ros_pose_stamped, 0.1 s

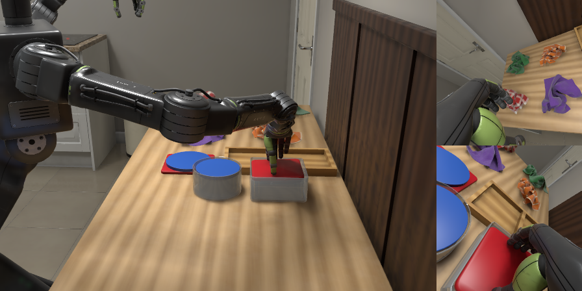R 598 -253 87, 6 -1 -100, 48 87 2, 76, tips 15 2 125, 21 92 125, 4 93 125, -12 94 121, -27 95 107. L 397 371 446, 0 0 -100, -100 0 0, 55, tips 15 -12 124, 21 -82 126, 4 -82 125, -12 -83 122, -27 -84 109. Base. Camera -47 -1216 591, 41 83 -37, 90 -44 0
right_pose: {position: {x: 0.5975, y: -0.2532, z: 0.0870}, orientation: {x: 0.250, y: 0.968, z: 0.003, w: 0.030}}
right_gripper: {position: 0.0755}
right_thumb: {thumb_x: 0.0149, thumb_y: 0.0022, thumb_z: 0.1245}
right_index: {index_x: 0.0212, index_y: 0.0921, index_z: 0.1255}
right_middle: {middle_x: 0.0043, middle_y: 0.0933, middle_z: 0.1253}
right_ring: {ring_x: -0.0120, ring_y: 0.0940, ring_z: 0.1214}
right_little: {little_x: -0.0274, little_y: 0.0946, little_z: 0.1072}
left_pose: {position: {x: 0.3972, y: 0.3713, z: 0.4457}, orientation: {x: 0.707, y: -0.707, z: 0.000, w: 0.001}}
left_gripper: {position: 0.0550}
left_thumb: {thumb_x: 0.0150, thumb_y: -0.0118, thumb_z: 0.1241}
left_index: {index_x: 0.0209, index_y: -0.0819, index_z: 0.1257}
left_middle: {middle_x: 0.0041, middle_y: -0.0817, middle_z: 0.1254}
left_ring: {ring_x: -0.0124, ring_y: -0.0827, ring_z: 0.1216}
left_little: {little_x: -0.0274, little_y: -0.0844, little_z: 0.1092}
base: {forward: 0.0000, left: 0.0000, turn_left: 0.000}

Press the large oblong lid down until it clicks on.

right_pose: {position: {x: 0.6012, y: -0.2539, z: 0.0850}, orientation: {x: 0.251, y: 0.967, z: 0.003, w: 0.029}}
right_gripper: {position: 0.0777}
right_thumb: {thumb_x: 0.0150, thumb_y: 0.0005, thumb_z: 0.1239}
right_index: {index_x: 0.0212, index_y: 0.0932, index_z: 0.1252}
right_middle: {middle_x: 0.0043, middle_y: 0.0937, middle_z: 0.1253}
right_ring: {ring_x: -0.0120, ring_y: 0.0938, ring_z: 0.1214}
right_little: {little_x: -0.0275, little_y: 0.0947, little_z: 0.1072}
left_pose: {position: {x: 0.3984, y: 0.3717, z: 0.4452}, orientation: {x: 0.707, y: -0.707, z: -0.001, w: 0.001}}
left_thumb: {thumb_x: 0.0151, thumb_y: -0.0116, thumb_z: 0.1242}
left_index: {index_x: 0.0209, index_y: -0.0821, index_z: 0.1257}
left_middle: {middle_x: 0.0041, middle_y: -0.0815, middle_z: 0.1254}
left_ring: {ring_x: -0.0124, ring_y: -0.0825, ring_z: 0.1216}
left_little: {little_x: -0.0280, little_y: -0.0850, little_z: 0.1094}
base: {forward: 0.0000, left: 0.0001, turn_left: 0.000}
